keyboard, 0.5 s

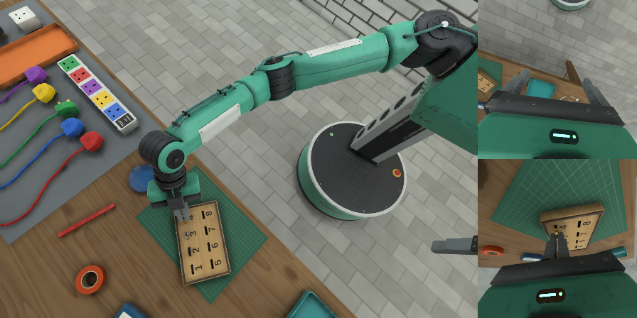R -91 607 72, 11 86 -49, 97 1 23, 5. L 432 387 -36, 0 100 0, 83 0 -55, 110. Camera 660, 8 93 36, 100 -9 0

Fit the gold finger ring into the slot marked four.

R> f12 x5
